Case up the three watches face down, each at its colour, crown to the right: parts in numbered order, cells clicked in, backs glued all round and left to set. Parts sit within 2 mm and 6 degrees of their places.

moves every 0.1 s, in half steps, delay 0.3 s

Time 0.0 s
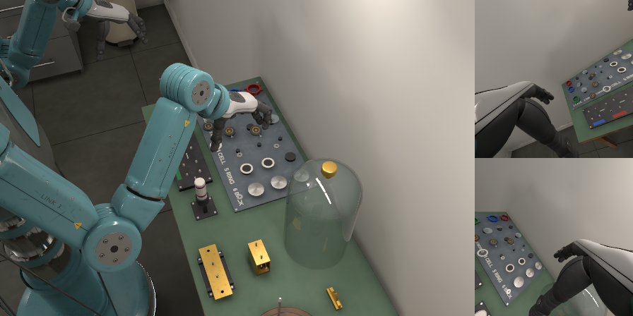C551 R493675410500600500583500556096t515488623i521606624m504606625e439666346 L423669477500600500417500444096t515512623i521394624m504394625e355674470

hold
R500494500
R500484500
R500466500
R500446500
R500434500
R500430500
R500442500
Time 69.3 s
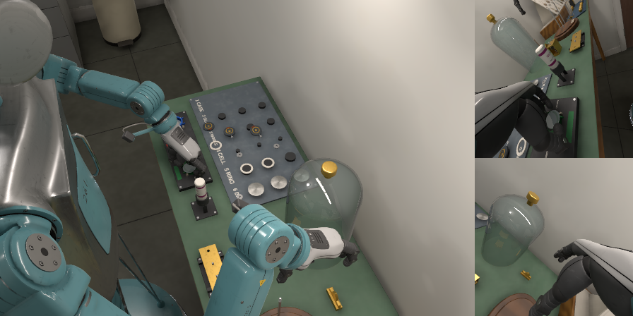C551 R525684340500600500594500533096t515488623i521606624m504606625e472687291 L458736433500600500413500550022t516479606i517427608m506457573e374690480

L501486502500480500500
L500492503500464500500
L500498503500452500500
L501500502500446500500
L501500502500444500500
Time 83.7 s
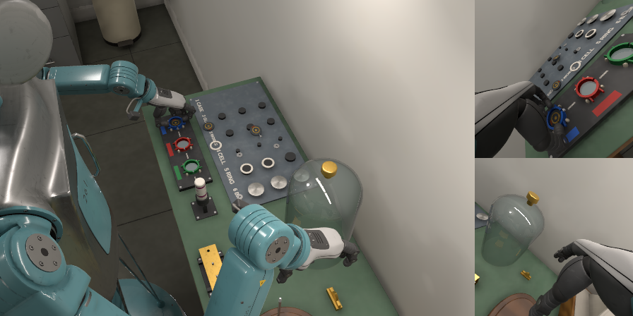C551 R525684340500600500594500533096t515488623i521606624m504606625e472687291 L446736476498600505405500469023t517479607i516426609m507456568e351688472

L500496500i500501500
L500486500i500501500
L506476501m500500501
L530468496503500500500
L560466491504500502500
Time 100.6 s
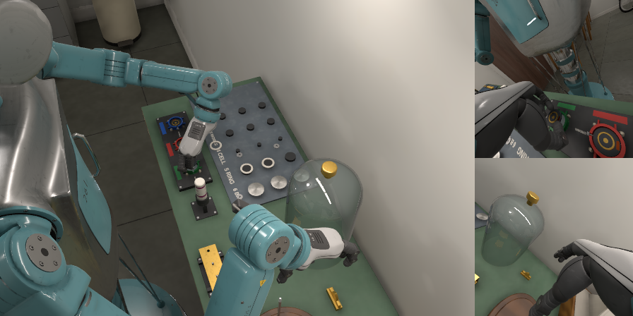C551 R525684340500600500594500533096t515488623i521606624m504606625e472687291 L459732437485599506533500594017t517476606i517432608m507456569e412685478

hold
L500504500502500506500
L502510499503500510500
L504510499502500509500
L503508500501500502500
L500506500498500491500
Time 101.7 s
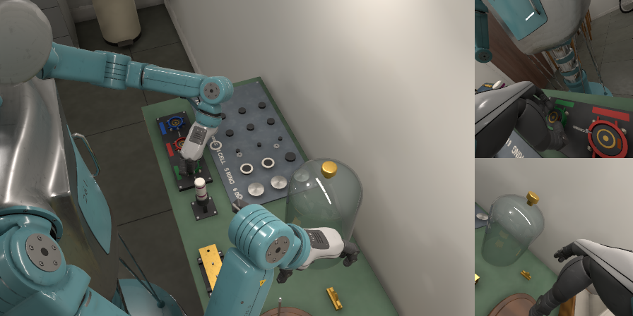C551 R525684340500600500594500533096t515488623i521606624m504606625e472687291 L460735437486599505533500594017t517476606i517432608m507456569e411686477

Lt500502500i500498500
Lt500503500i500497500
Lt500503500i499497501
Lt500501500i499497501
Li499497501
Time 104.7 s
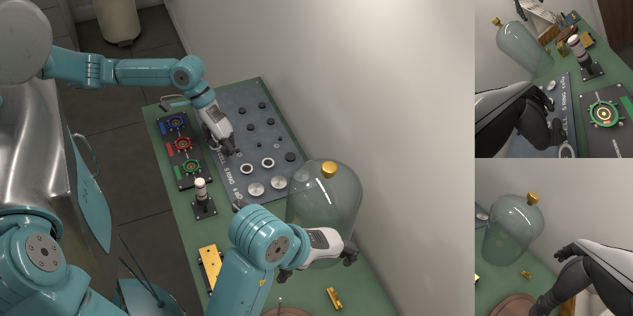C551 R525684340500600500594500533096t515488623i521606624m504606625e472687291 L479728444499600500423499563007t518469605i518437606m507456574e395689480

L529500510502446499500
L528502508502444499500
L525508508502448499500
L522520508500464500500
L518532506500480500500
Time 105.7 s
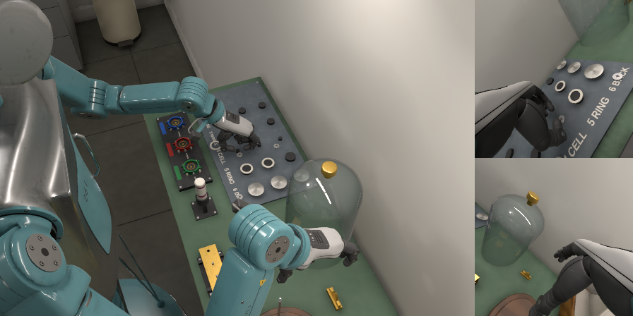C551 R525684340500600500594500533096t515488623i521606624m504606625e472687291 L492735448500600500400500493010t518471607i518435607m507456574e398700465

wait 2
L500506500
L500514500
L500516500
L500514500
L502510499
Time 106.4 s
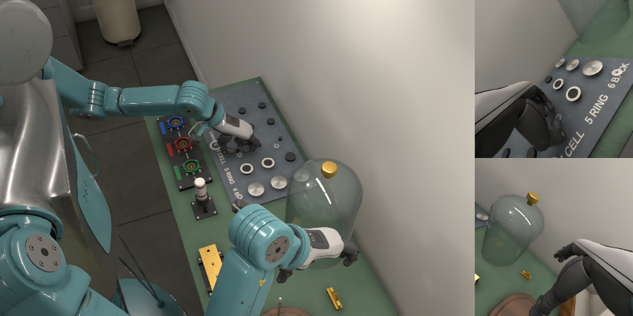C551 R525684340500600500594500533096t515488623i521606624m504606625e472687291 L492737448500600500400500493010t518471607i518435607m507456574e398700464

hold
hold
Lt500497500i500502501
Lt500495500i501505501
hold
Li501505500
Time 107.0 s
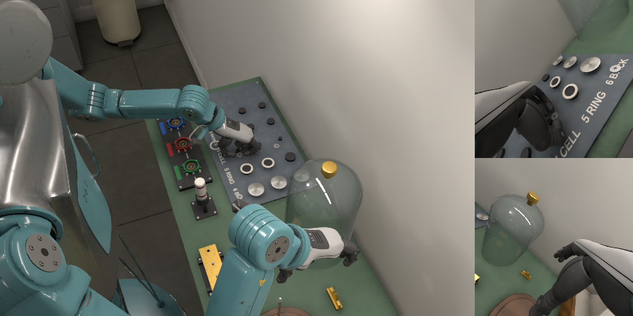C551 R525684340500600500594500533096t515488623i521606624m504606625e472687291 L492740448500600500400500493010t518471607i518435607m507456574e397701463

Li500505500
Lt500502499i500501499
Lt500500498i500503498m500500498
Lt500498498m500500497
Lt500496499i500503499m500500497
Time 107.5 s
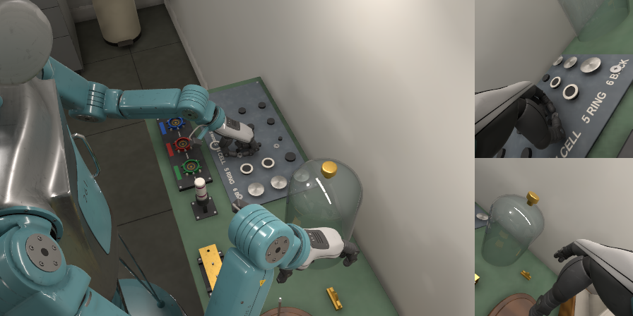C551 R525684340500600500594500533096t515488623i521606624m504606625e472687291 L492740448500600500400500493003t518467607i518440609m507456574e397701463

Lm500500497
Lm500500497
Li501504498m500500497
Lm500500497
hold
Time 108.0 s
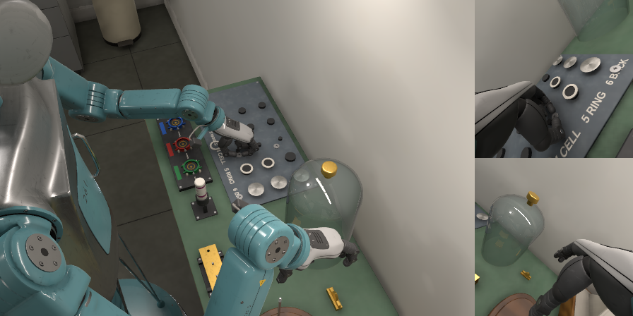C551 R525684340500600500594500533096t515488623i521606624m504606625e472687291 L492740448500600500400500493004t518467606i518441608m507456571e397701463

L500494500t500498498m500500497
L500486500
L501468502
L494454505
L465456521
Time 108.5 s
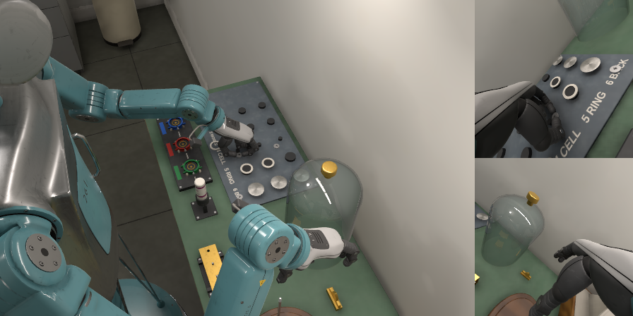C551 R525684340500600500594500533096t515488623i521606624m504606625e472687291 L492739448500600500400500493004t518467606i518441608m507456567e397701464

L437466540
L418482552498502501500
L414494556
L411500556500502500500
L410502557500502500500
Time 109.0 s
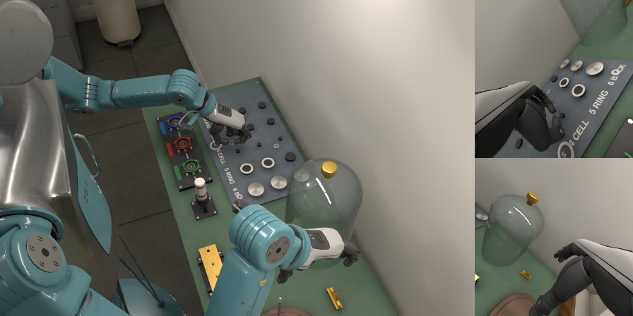C551 R525684340500600500594500533096t515488623i521606624m504606625e472687291 L485730453500600500400501493004t518467606i518441608m507456565e392698469

L410502557
L414500556500502503500
L422502550
L434508542500502500500
L459516526
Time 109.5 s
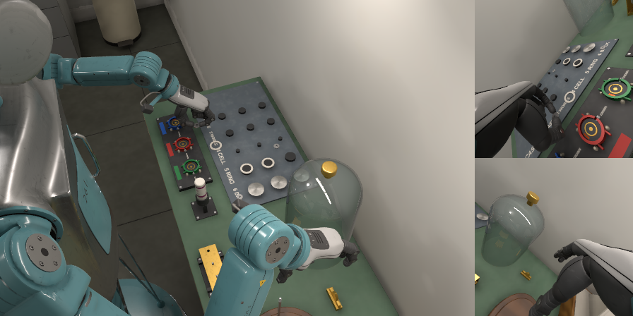C551 R525684340500600500594500533096t515488623i521606624m504606625e472687291 L461729468501600500400501495004t518467606i518441608m507456565e365687481

L483524511
L497518503501500502500
hold
hold
hold
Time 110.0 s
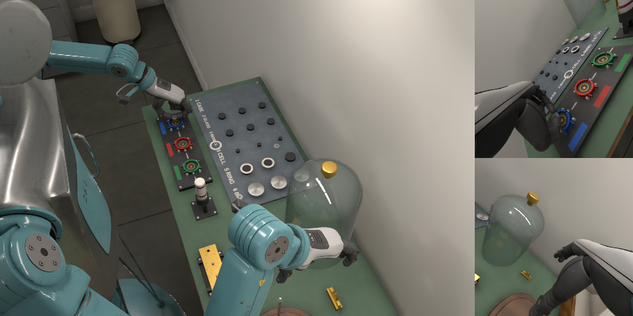C551 R525684340500600500594500533096t515488623i521606624m504606625e472687291 L447732477501600499400501496004t518467606i518441608m507456565e351675484

hold
L501506502
L501512502
L500512500
L500510500
L500506500
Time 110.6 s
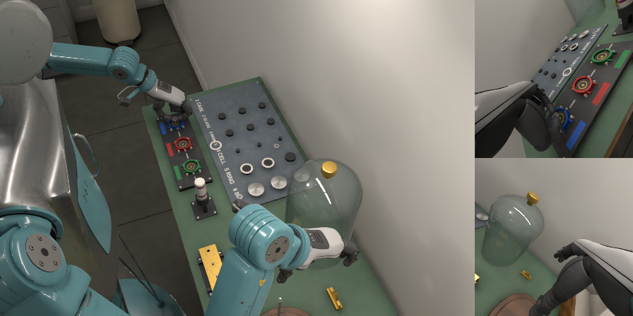C551 R525684340500600500594500533096t515488623i521606624m504606625e472687291 L447734477500600500400500496004t518467606i518441608m507456565e351676484

L500504500t500498499i500503498m500499499
Lt500499500i500501500m500500499
L500502500t500501500i500499500m500501500
Lt500502500i500498500m500501501
Lt500502500i500497500
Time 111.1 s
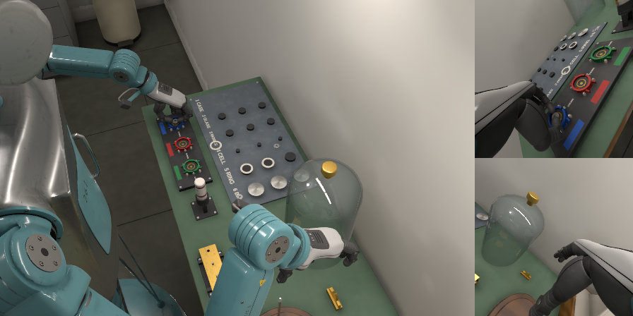C551 R525684340500600500594500533096t515488623i521606624m504606625e472687291 L447735477500600500400500496004t518467606i518441608m507456565e351677483

Lt500503500i500496501
Li500496501
Li499496501
hold
hold
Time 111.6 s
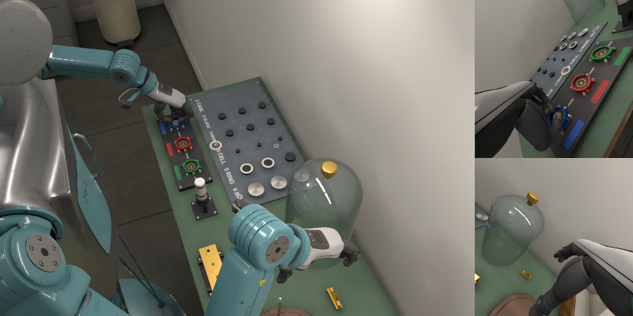C551 R525684340500600500594500533096t515488623i521606624m504606625e472687291 L447735477500600500400500496008t518470606i518438608m507457565e351677483

hold
L500486500
L507472499
L538466489500496500500i500499500m500500503
L570470478500492500500i500500499m500500506e567548493
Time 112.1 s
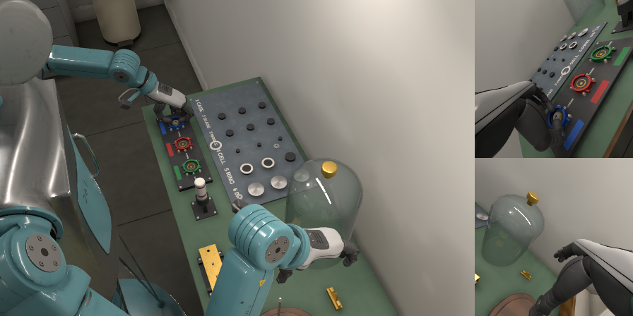C551 R525684340500600500594500533096t515488623i521606624m504606625e472687291 L447735477500600500400500496010t518471606i518436608m507457565e351677483

L594482472500490500500m500500506e594568482
L604494468500488500500m499500505
L608498467500486500500
L608498467499486498500m500499502
L608498465500486497500
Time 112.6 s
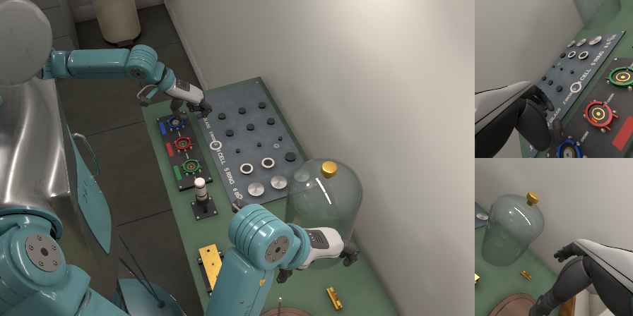C551 R525684340500600500594500533096t515488623i521606624m504606625e472687291 L462729472500600500400500490010t518471606i518435608m507457571e364685483

L607498466502486499500
L607498466502488499500
L605500467500488500500
L604500468500486500500
L598502471500486497500
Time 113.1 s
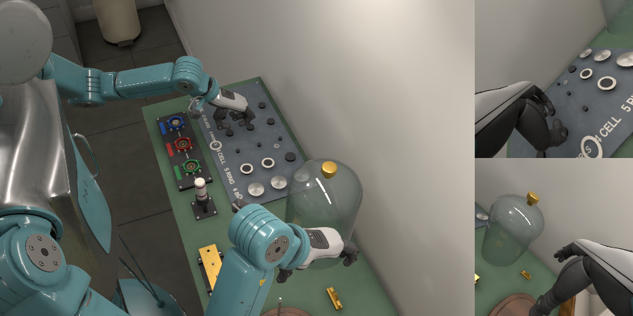C551 R525684340500600500594500533096t515488623i521606624m504606625e472687291 L492728463500600500403500477011t518471606i518435608m507456574e395696472

L572518477500492497500
L543534485500496497500
L519538497
L506534501
L500522500500500500500
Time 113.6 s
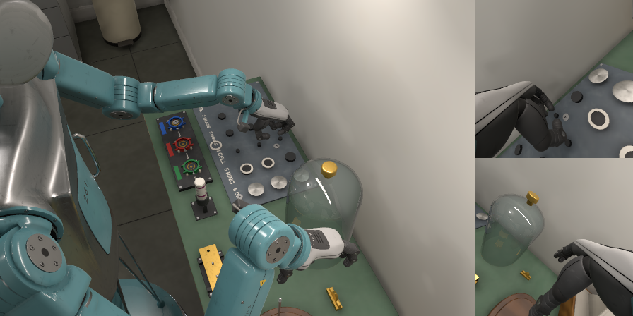C551 R525684340500600500594500533096t515488623i521606624m504606625e472687291 L515731456499600500405499468011t518471606i518435608m507456574e420694459

hold
hold
hold
L498500501
hold
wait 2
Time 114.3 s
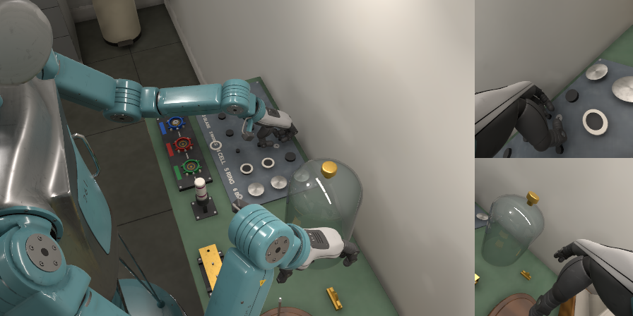C551 R525684340500600500594500533096t515488623i521606624m504606625e472687291 L517736455500600500405500467011t518471606i518435608m507456574e422694456

L500508500
L500514500
L500516500
L500514500
L498510501
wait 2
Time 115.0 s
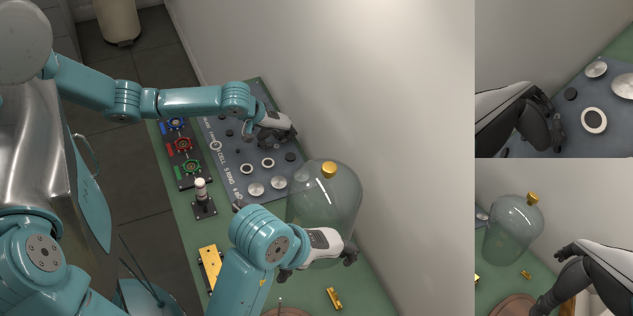C551 R525684340500600500594500533096t515488623i521606624m504606625e472687291 L517739456500600500405500467011t518471606i518435608m507456574e421694456

Lt500497500i500502500
Lt500495500i501505500
hold
Li501505500
Li500505500
Lt500503500i499500500
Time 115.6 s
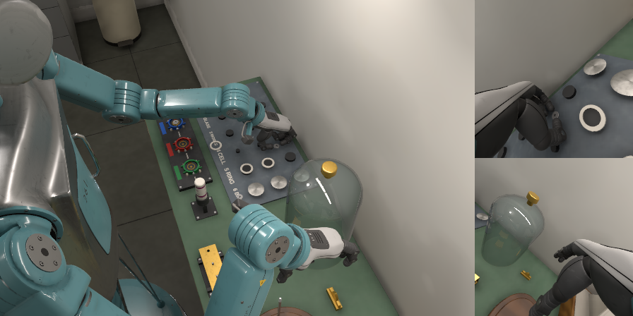C551 R525684340500600500594500533096t515488623i521606624m504606625e472687291 L517740456500600500405500467007t518469606i518437607m507456574e421695456

Lt500500499i500501499m500500499
L500502500t500498498i500502498m500500497
Lt500496499i500504499
Lt500497499m500500497
Lm500500497
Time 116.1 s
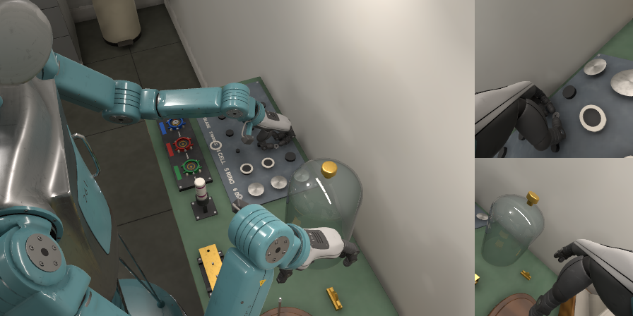C551 R525684340500600500594500533096t515488623i521606624m504606625e472687291 L517740456500600500405500467005t518468606i518441608m507456574e421695456

Lm500500497
Li501503498m500500497
Lm500500497
L500496500
L500486500m500500497
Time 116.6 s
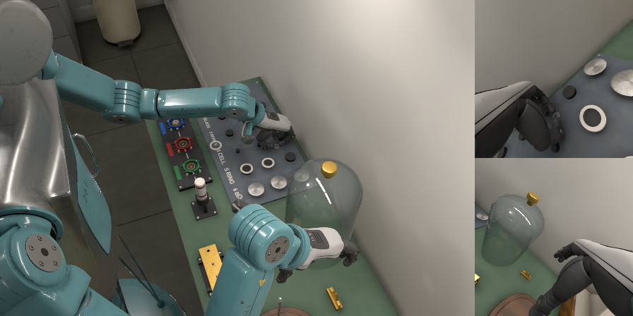C551 R525684340500600500594500533096t515488623i521606624m504606625e472687291 L517740456500600500405500467004t518467606i518441608m507456569e421695456

L500468500
L494454499
L464454501
L427464503500502500500
L404482504500504500500
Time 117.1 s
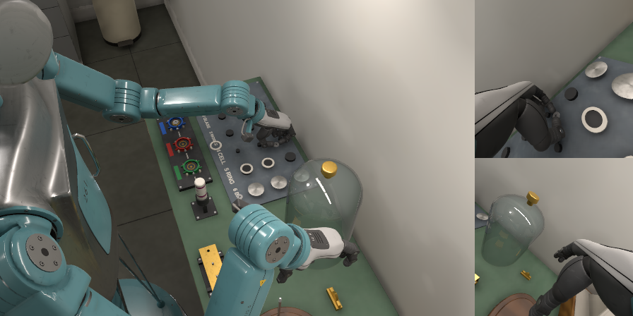C551 R525684340500600500594500533096t515488623i521606624m504606625e472687291 L517736456500600500405500467004t518467606i519441607m507456565e421694456

L399494503500504500500
L396500503498504501500
L393502503498504501500e403504534
L393502503501504502500
L393502503501504502500
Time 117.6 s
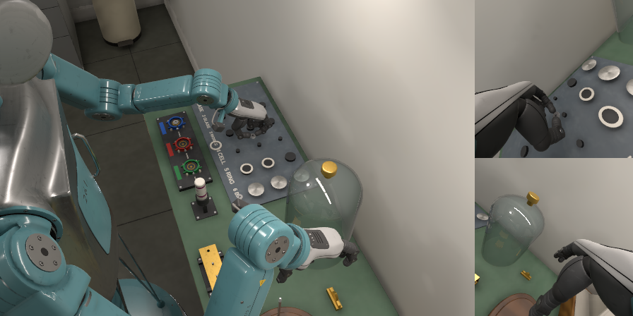C551 R525684340500600500594500533096t515488623i521606624m504606625e472687291 L498729456501600500405501469004t518467606i519441607m507456564e405699463

L396500503498504501500
L398502502498504501500
L406504503498504501500
L422508503501504502500
L454516501
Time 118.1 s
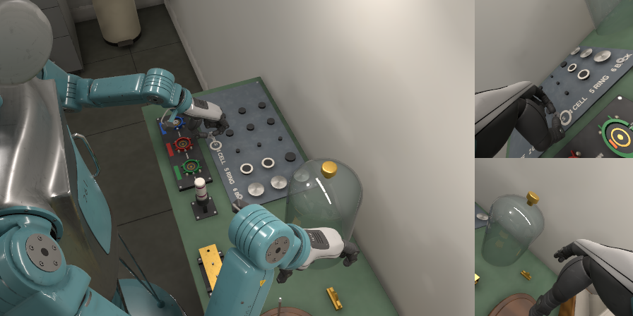C551 R525684340500600500594500533096t515488623i521606624m504606625e472687291 L470729457501600500404501473004t518467606i519441607m507456564e378698471

L483524501
L498518501498500501500
L500508500
hold
hold
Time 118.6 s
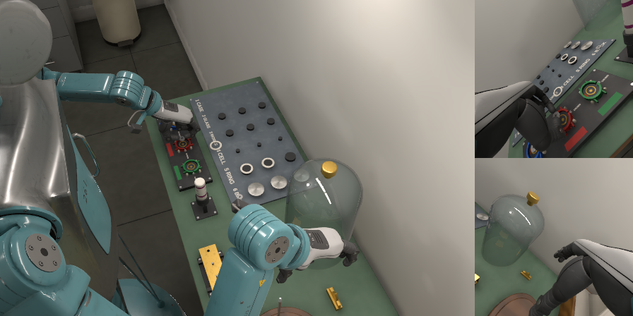C551 R525684340500600500594500533096t515488623i521606624m504606625e472687291 L453732457500600500403501475004t518467606i519441607m507456564e360692473

hold
L500504500
L500508500
L500510500
L500510500
L500508500
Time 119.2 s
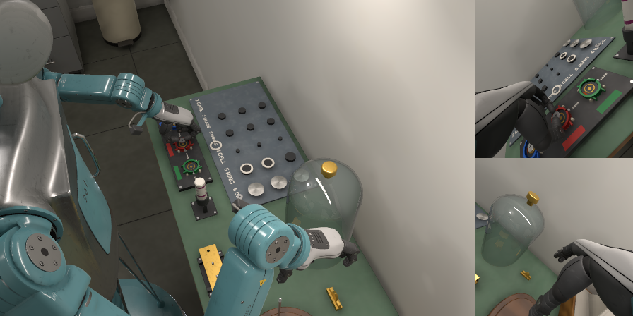C551 R525684340500600500594500533096t515488623i521606624m504606625e472687291 L453733457500600500403500476004t518467606i519441607m507456564e360692473

Lt501498499i500503499
Lt500499500i500501500
L500500500t500501500i500499500
Lt500502500i500498500
Lt500503500i500497500
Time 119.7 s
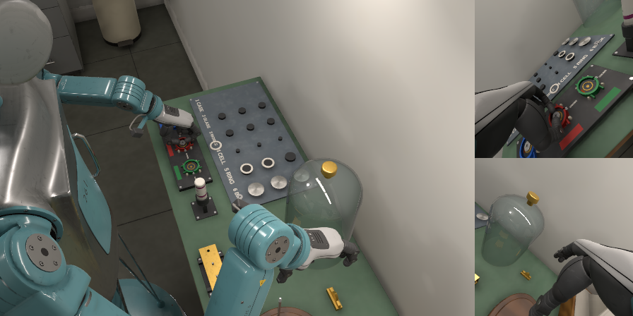C551 R525684340500600500594500533096t515488623i521606624m504606625e472687291 L453735457500600500403500476004t518467606i518441608m507456564e359692472

Lt500503500i500495500m500501504
Li499496500m500500506
Lm500500506
Lm500500506
hold
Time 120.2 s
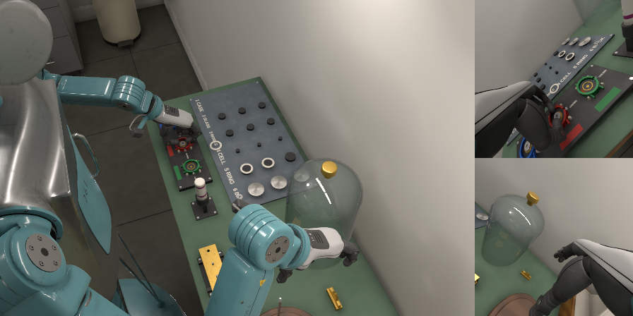C551 R525684340500600500594500533096t515488623i521606624m504606625e472687291 L453735457500600500403500476008t518470606i518437608m507457566e359692472

hold
L500486500m499500501
L505472496500502500500
L525468474500512500500m500500501
L545472447500524500500
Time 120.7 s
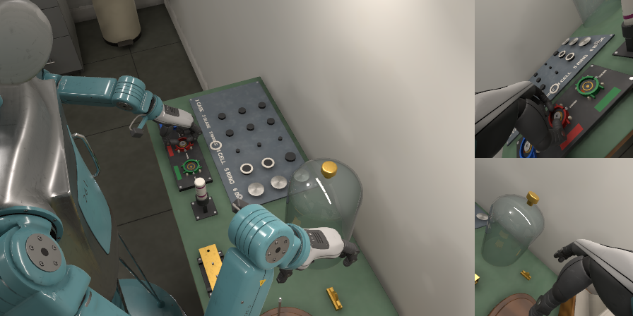C551 R525684340500600500594500533096t515488623i521606624m504606625e472687291 L453735457500600500403500476010t518471606i518435608m507457573e359692472

L562482430500534500500
L568494423500540500500
L571500420500544500500
L573500419500544500500
L574498420500544500500
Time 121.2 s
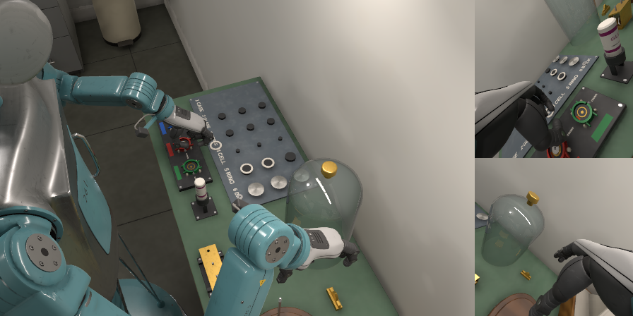C551 R525684340500600500594500533096t515488623i521606624m504606625e472687291 L464728446500600500400500495010t518471606i518435608m507457574e371696472

L573498422499544498500
L568500423499544498500
L563504429497540500500
L547518448497526500500
L527532470500514500500
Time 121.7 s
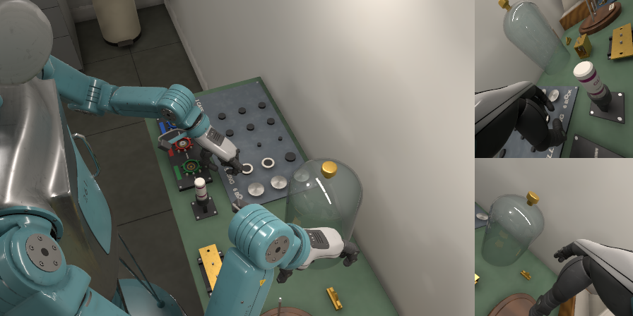C551 R525684340500600500594500533096t515488623i521606624m504606625e472687291 L483728424500600500407500536010t518471606i518435608m507457574e397699467

L510536487
L503532497
L500520500
hold
hold
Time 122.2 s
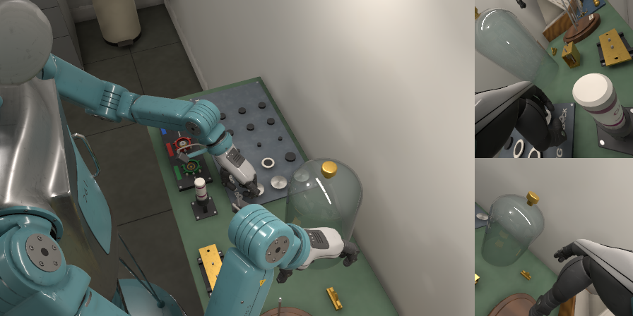C551 R525684340500600500594500533096t515488623i521606624m504606625e472687291 L492735414499600500414499552010t518471606i518435608m507457574e410698461

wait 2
L500506500
L500514500
L500516500
L500514500499500498500
L500510500
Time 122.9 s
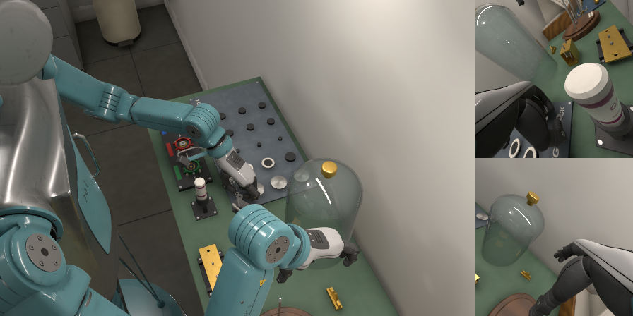C551 R525684340500600500594500533096t515488623i521606624m504606625e472687291 L492737414500600500414500551010t518471606i518435608m507457574e409699460

hold
hold
Lt500497500i500502500
Lt500495500i501505500
hold
Li501505500
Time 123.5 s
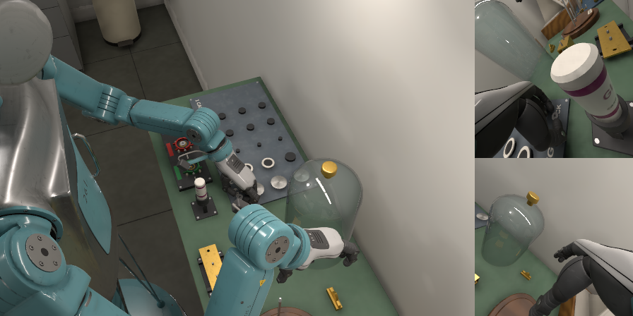C551 R525684340500600500594500533096t515488623i521606624m504606625e472687291 L492740414500600500414500551010t518471606i518435607m507457574e408699460

Li500504500
Lt500502499i500501499
Lt500499498i500502498m500500497
hold
Lt500497499i500503500m500500497
Lm500500497
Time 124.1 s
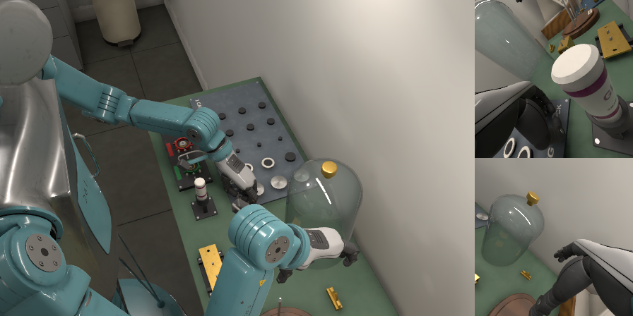C551 R525684340500600500594500533096t515488623i521606624m504606625e472687291 L492740414500600500414500551004t518467607i518441608m507457574e408699460

Lm500500497
Lm500500497
Li501503498m500500497
hold
L500496500m500499498
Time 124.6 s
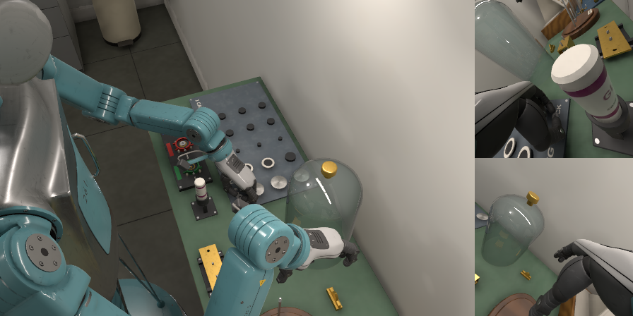C551 R525684340500600500594500533096t515488623i521606624m504606625e472687291 L492740414500600500414501551003t518467606i518441608m507457569e408699460

L500488500
L500470500
L495456504
L473454520500498500500
L447462539500496500500
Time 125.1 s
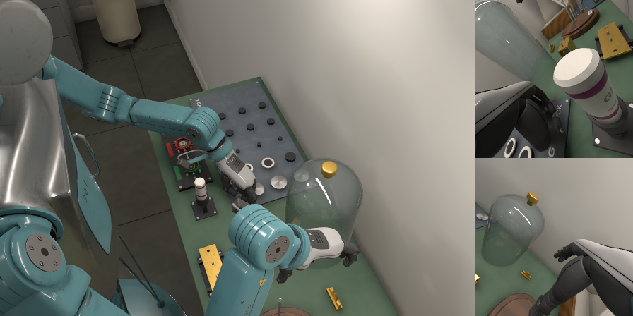C551 R525684340500600500594500533096t515488623i521606624m504606625e472687291 L492739414500600500414500551004t518467606i519441607m507456566e408699460

L426480551500494500500
L420494556500494503500
L418500558500494503500
L419500559500494500500
L427504553500494500500
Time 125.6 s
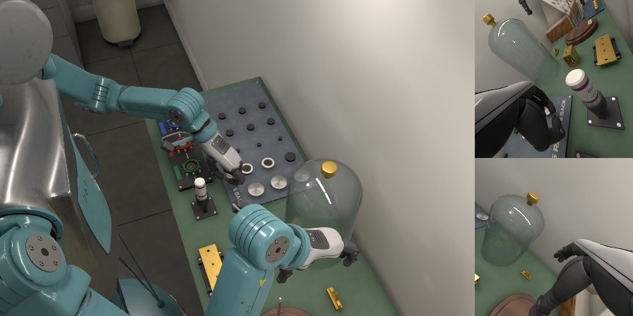C551 R525684340500600500594500533096t515488623i521606624m504606625e472687291 L482729421501600500413501549004t518467606i519441607m507456566e400697468

L441508541
L465518524501498502500
L486524509
L497518503
L500506500
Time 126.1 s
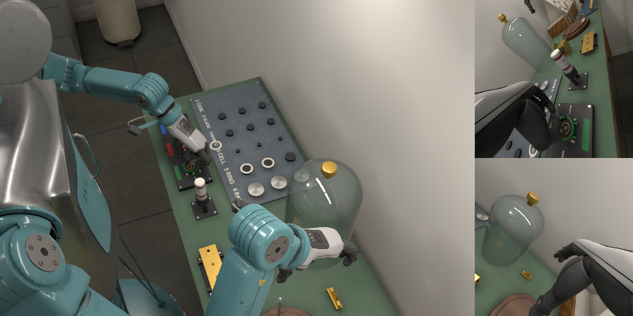C551 R525684340500600500594500533096t515488623i521606624m504606625e472687291 L462730436500600499410501544004t518467606i519441607m507456566e377690480

hold
hold
hold
L501506502
L504510502
L504510502
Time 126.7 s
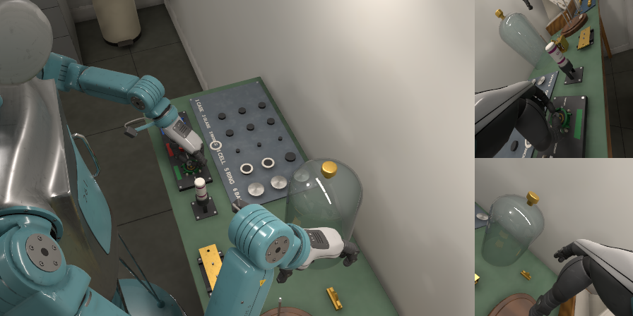C551 R525684340500600500594500533096t515488623i521606624m504606625e472687291 L460733437500600500410500544004t518467606i519441607m507456566e375690481

L503508500499498498500
L500506500
L500504500500500500500i500503499m500500499
Lt500499500i500501500
Lt500501500i500499500m500500501
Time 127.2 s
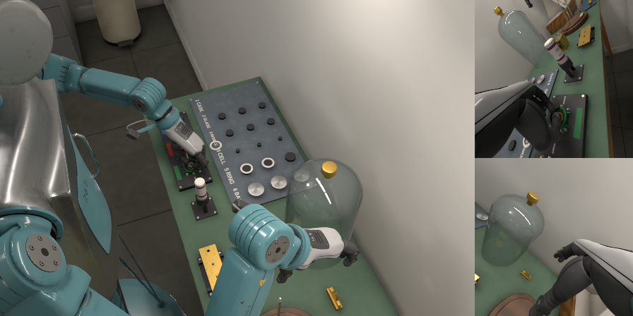C551 R525684340500600500594500533096t515488623i521606624m504606625e472687291 L461735437500600500410500543004t518467606i519441607m507456566e375690480

Lt500502500i500498500m500500501
Lt500503500i500497500
Lt500504500i500496500
Lt500502500m500500502
Li499498500m500501505
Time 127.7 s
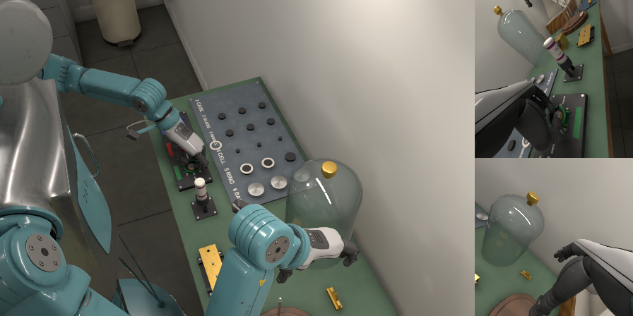C551 R525684340500600500594500533096t515488623i521606624m504606625e472687291 L461735437500600500410500544006t518468606i518440608m507456566e375690480

Lm500500506
Lm500500505
Lm500500503
hold
Lm500500502
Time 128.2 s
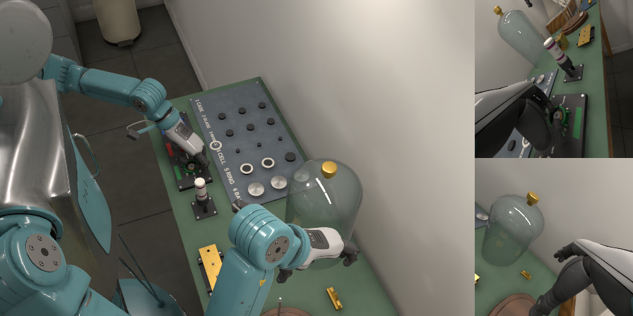C551 R525684340500600500594500533096t515488623i521606624m504606625e472687291 L461735437500600500410500544010t518471606i518436608m507456571e375690480

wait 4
L500490500
L500480500500498500500
L498476501496486501500
L497474503493472501500
L497476503491462502500
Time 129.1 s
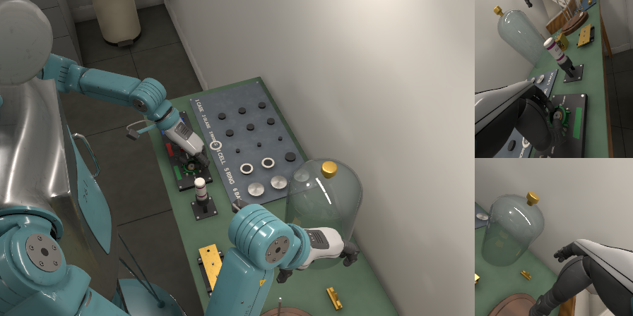C551 R525684340500600500594500533096t515488623i521606624m504606625e472687291 L461735437500600500410500544010t518471606i518436608m507456574e375690480

L497476503491456502500
L497480503491458502500
L497484503493464504500
L497490503496478501500
hold
